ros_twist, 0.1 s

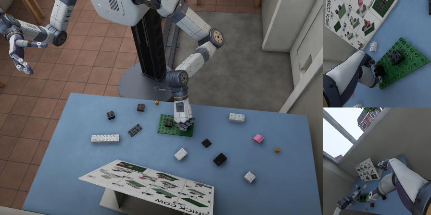R 537 -49 341, -19 96 -19, 98 19 -3, 96, tips 15 -12 123, 21 106 124, 4 106 125, -13 107 122, -28 104 102. L 407 527 25, -8 31 -95, -94 -33 -3, 15, tips 13 -26 123, 15 -67 125, 7 -45 63, -10 -43 56, -22 -42 51. Base. Camera 838 742 1002, -40 -31 -86, -48 87 -9

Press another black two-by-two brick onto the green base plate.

right_twist: {linear: {x: 0.000, y: 0.000, z: 0.000}, angular: {x: 0.00, y: 0.00, z: 0.00}}
right_gripper: {position: 0.096}
right_thumb: {thumb_x: 0.000, thumb_y: 0.000, thumb_z: 0.000}
right_index: {index_x: 0.000, index_y: 0.000, index_z: 0.000}
right_middle: {middle_x: 0.000, middle_y: 0.000, middle_z: 0.000}
right_ring: {ring_x: 0.000, ring_y: 0.000, ring_z: 0.000}
right_little: {little_x: 0.000, little_y: 0.000, little_z: 0.000}
left_twist: {linear: {x: 0.006, y: 0.001, z: 0.017}, angular: {x: 0.00, y: 0.00, z: 0.00}}
left_gripper: {position: 0.002}
left_thumb: {thumb_x: -0.009, thumb_y: 0.058, thumb_z: 0.010}
left_index: {index_x: -0.012, index_y: -0.075, index_z: 0.010}
left_middle: {middle_x: 0.000, middle_y: 0.000, middle_z: 0.000}
left_ring: {ring_x: 0.000, ring_y: 0.000, ring_z: 0.000}
left_little: {little_x: 0.000, little_y: 0.000, little_z: 0.000}
cmd_vel: {linear: {x: 0.000, y: 0.000}, angular: {z: 0.00}}
